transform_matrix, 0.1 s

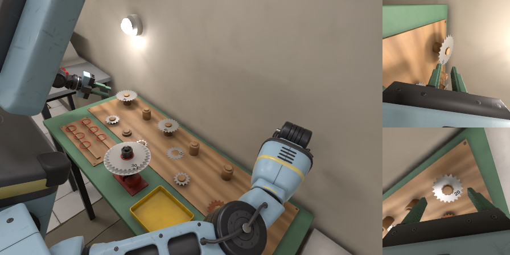R 661 -376 92, 0 1 -100, -34 -94 -1, 99. L 567 434 98, 83 -34 -45, 41 -18 89, 24. Base. Camera 139 -455 652, 61 49 -62, 69 -72 10
right matrix: 0.942 -0.337 -0.005 0.661 -0.337 -0.941 0.012 -0.376 -0.009 -0.010 -1.000 0.092; gripper: 0.099
left matrix: 0.382 0.409 0.829 0.567 0.924 -0.184 -0.335 0.434 0.016 0.894 -0.448 0.098; gripper: 0.024
base: 0.000 0.000 0.000

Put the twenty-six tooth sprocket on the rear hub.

right matrix: 0.942 -0.337 -0.004 0.661 -0.337 -0.941 0.012 -0.377 -0.008 -0.010 -1.000 0.092
left matrix: 0.353 0.360 0.864 0.579 0.935 -0.142 -0.323 0.445 0.007 0.922 -0.387 0.083
